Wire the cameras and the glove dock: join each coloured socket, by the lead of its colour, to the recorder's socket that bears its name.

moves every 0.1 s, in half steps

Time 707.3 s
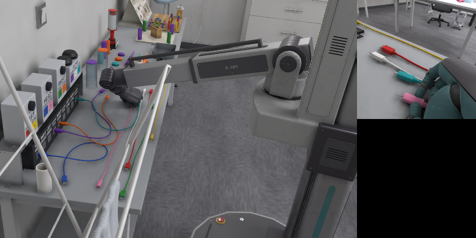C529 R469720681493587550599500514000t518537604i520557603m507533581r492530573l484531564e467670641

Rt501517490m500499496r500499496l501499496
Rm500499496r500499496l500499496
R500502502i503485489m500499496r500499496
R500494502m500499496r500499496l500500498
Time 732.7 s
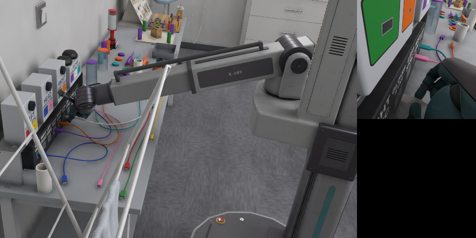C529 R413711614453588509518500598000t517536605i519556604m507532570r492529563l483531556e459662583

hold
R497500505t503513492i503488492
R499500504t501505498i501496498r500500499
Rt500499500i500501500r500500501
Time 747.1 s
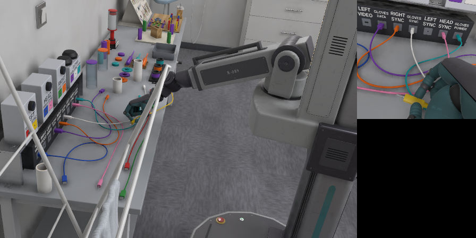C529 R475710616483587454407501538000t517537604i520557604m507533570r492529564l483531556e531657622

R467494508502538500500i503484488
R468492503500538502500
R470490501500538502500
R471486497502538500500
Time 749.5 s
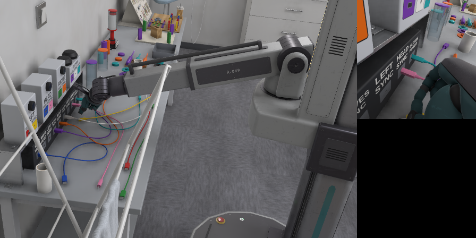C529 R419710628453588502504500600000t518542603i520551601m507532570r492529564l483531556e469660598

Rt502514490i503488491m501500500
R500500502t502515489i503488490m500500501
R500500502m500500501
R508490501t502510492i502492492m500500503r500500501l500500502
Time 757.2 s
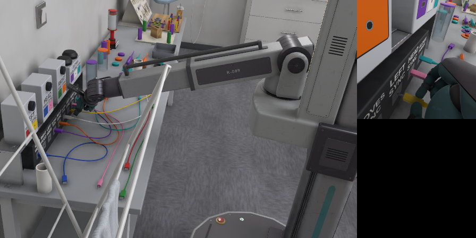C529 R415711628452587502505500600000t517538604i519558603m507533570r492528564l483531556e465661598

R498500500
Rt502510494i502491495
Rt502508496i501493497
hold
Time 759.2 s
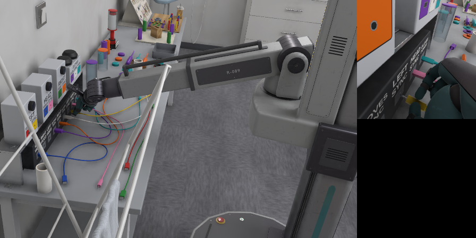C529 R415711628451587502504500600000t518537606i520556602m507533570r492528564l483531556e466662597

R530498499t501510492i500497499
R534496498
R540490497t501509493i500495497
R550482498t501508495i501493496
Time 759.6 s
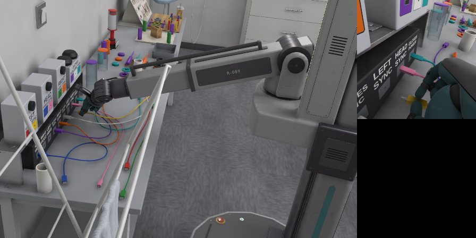C529 R422710627451587502504500600000t517539603i519559604m507533570r492528564l483531556e473660597

R560478498
R564476497
R566476497
R571480500500498500500
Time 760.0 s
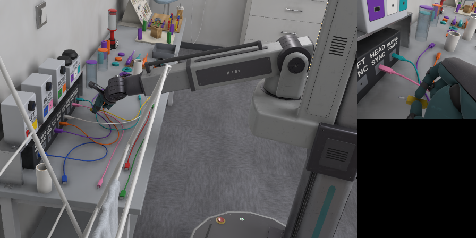C529 R434705626450587502504500600000t517539603i520559604m507533570r492528564l483531556e487656596

R580488503
R588498506498496500500
R585512508498494500500i501492495
R560534508
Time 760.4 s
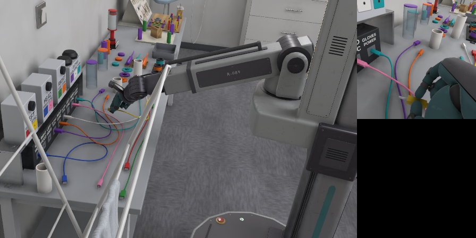C529 R454704627450586500500500600000t517539603i520559604m507533570r492528564l483531556e505654597

R531548505500498500500t501509495i501490494
R511546502t501510494
R502536502t501507496i501492496
R498530502
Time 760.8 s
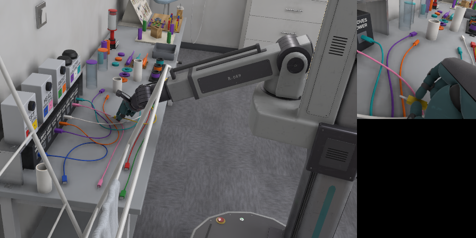C529 R458713627449586500499500600000t517538604i519559604m507533570r492528564l483531556e509661597

R498528502
R500528500t501508495
R500522500
R498514502
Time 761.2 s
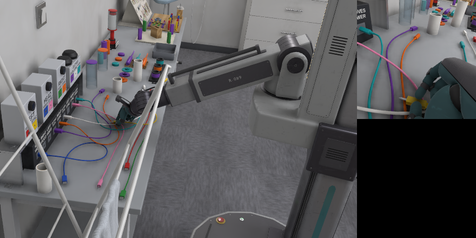C529 R458718627450586500500500600000t517538604i520558604m507533570r492528564l483531556e509666597

R498508502t501510494i501492494
Rt502512493i502490493
Rt502513492i502489493
Rt502515491i501487492
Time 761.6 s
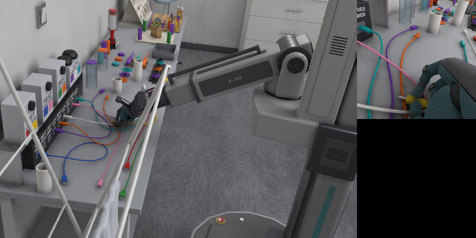C529 R458719627450586500500500600000t518539604i524557603m507533570r492528564l483531556e509666597

Rm500500501r500500499l500500501
Rt501508495i499491495m500500505r500500503l501499504
Rt500497499i498503500m500502509r499502510l500500509
Rt500490501i498510501m500502511l499501513
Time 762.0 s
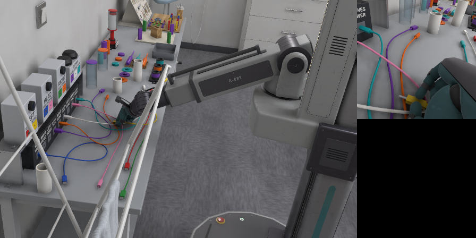C529 R458719627450586500500500600000t517538604i519558603m507533574r492529568l483530559e508666597

Rt500488501i499511502m500502507
Rt500488502i499510502r500501503
Rt500491501i499504501m500501503r500501503
Rt500493500r500501503l501501502
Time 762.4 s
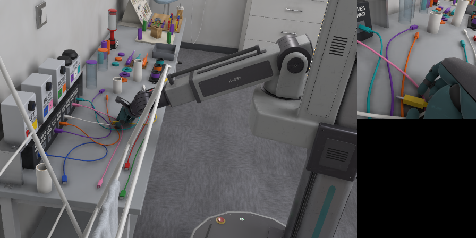C529 R458719627450586500500500600011t518526604i518569605m507535582r491531576l481532569e509667597

Rm499501505r500501503l501501502
Rm499501503
Rt500499501m500501503
hold
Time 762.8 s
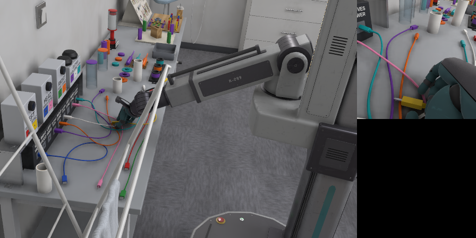C529 R458719627450586500500500600014t518523604i517569605m506536586r491532579l482532571e508667597

Rt500501501
R500500502t499501500
R500492502t499502500i500500501r500499500
R498482502
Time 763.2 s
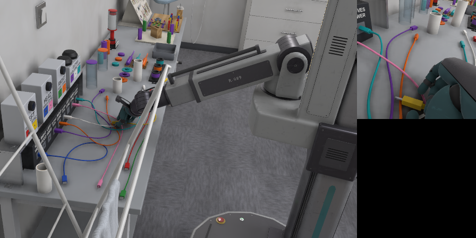C529 R458718627450586500500500600013t517525604i517569606m507536587r491532579l482532571e509666597

R498476502t500502500i500499500r500500499
R498478502r500500499
hold
R500496500
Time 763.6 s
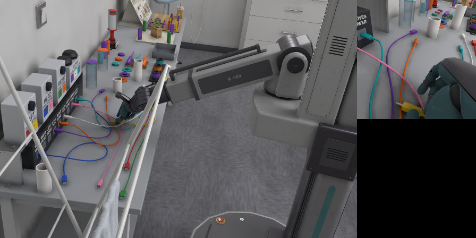C529 R458714627450586500500500600011t517526604i517569606m507536587r491532579l482532571e509662597

hold
hold
R519498505500496500500t500502500i500497500
R540496508500490500500t500500499i500499499
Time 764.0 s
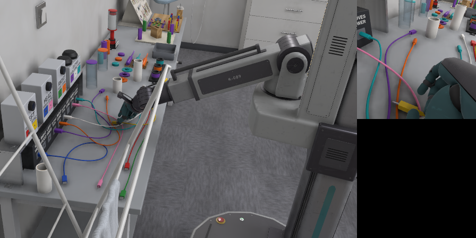C529 R461714627450586499497500600010t517527604i517567606m507536587r491532579l482532571e511662598

R550492508500488500500t501507498i502492497m500499498r500499497l500500499
R546492507500490500500t500501500i500498499m499500500r500500499l500500501
R529496505500494500500t500501500i500498500l500500501
Rt501507498i501493497m500500498r500499497l501500498
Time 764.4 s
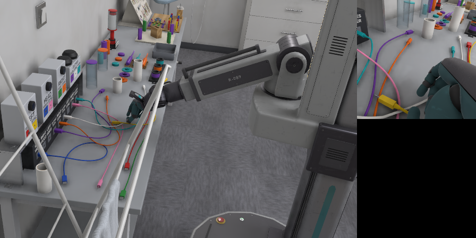C529 R469713628450586496491500600005t517530604i518564604m506536586r491531578l482532571e521660600

Rt500500501i500501501m500501501r499500500l501500500
Rt500499501r499500500l500500501
Ri499505502r500500501
hold
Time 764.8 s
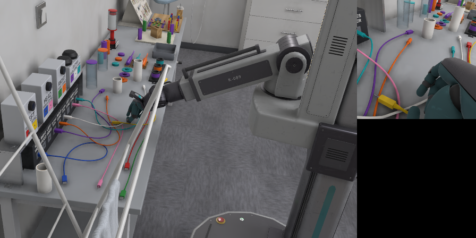C529 R468713628450586496491500600006t518530604i518565605m506537587r491531578l481532571e521660600

R490504500
R475508496500502498500
R463512494
R456516493500502500500
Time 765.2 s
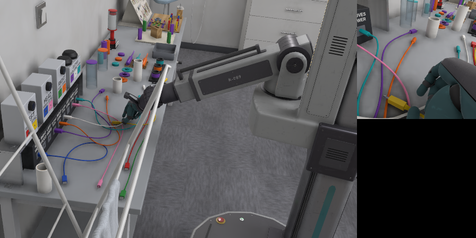C529 R463715627451587496492500600006t518530604i518565605m506537587r491531578l481532571e517662599

R463518494500502500500
R477520498
R488520502
R492520501
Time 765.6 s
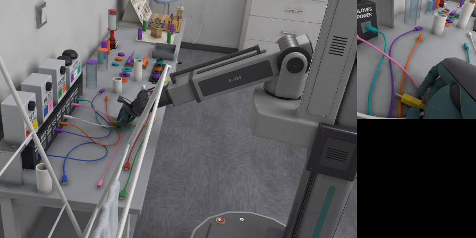C529 R458718626450587497493500600006t518530604i518565605m506537587r491531578l481532571e511665598

R496516501
hold
R498506502
hold
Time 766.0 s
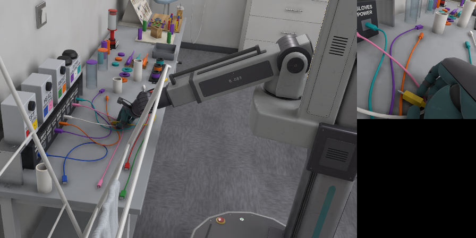C529 R458720626450587497493500600005t518531603i518565605m506537587r491531578l481532571e510667598

Rr500500499
Rt499499502
hold
Rt498498502
Rt499501502i500498500
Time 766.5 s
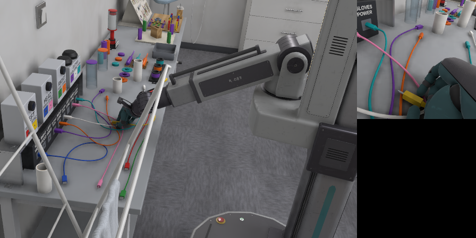C529 R458720626451587496493500600005t518531603i518565605m506537587r491531578l481532571e510667598

Rt499504501i500495499
R496504503
Rt499499501i501495499
Ri501495499
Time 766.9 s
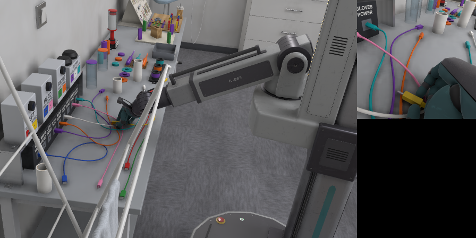C529 R458720626451587496493500600001t518532603i519560604m506537587r491531578l481532571e510667598

hold
R498504502t499498501i500496499
Rt499500501i500499500
Rt500507498i501494496m500499497r500500498l501500498
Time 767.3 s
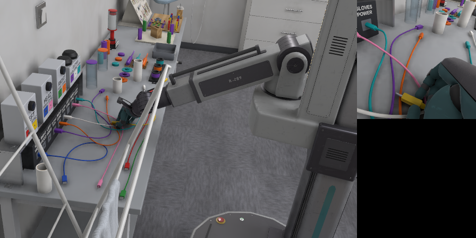C529 R458720626451587497493500600000t518532603i519557604m506537587r491531578l481532571e510667598

Rt501513495i503488492m500498496r500499496l502499496
Rt501517492i504485489m500498496r500499496
Rt501516492i504485489m500498496r500499496l502500496
Ri504485489m500498496r500499496l502500496
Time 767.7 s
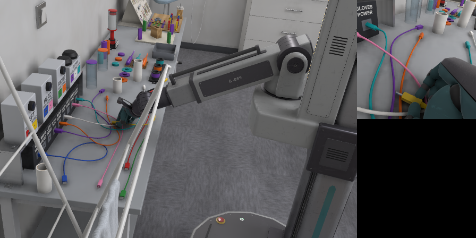C529 R458720626450587497493500600000t519536604i519556603m506534582r492530574l483531566e510667598

R499502504t501516491i504484489m500499496r500499496l501500496
R499494504m500499496r500499496l501499496
R498484502i504484488m501499496r500499496l501499496
R498478502t500514491i503485489m501499496r500499496l501500496
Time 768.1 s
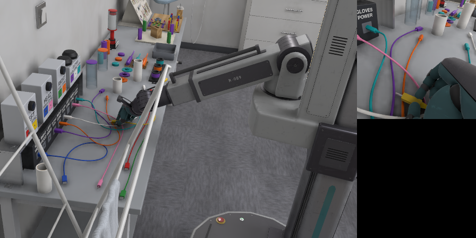C529 R458717626451587497493500600000t519536604i519556604m507533577r492529570l484530560e510665598

R500478502t500509494i503489493m500499496r500499496
Rt500507495i502491494m500499496r500500496l500500498
R498496502m500499496r500500496l500501498
Rm500500496
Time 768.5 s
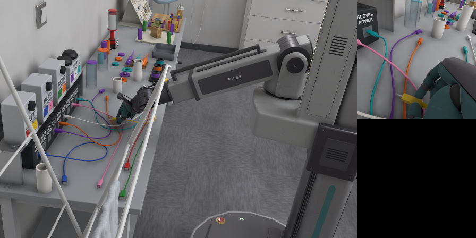C529 R458715626451587497493500600000t518536605i519556604m507532572r492528566l483531557e510663598

Rr500500497
R500496500
R500480500
R500464502
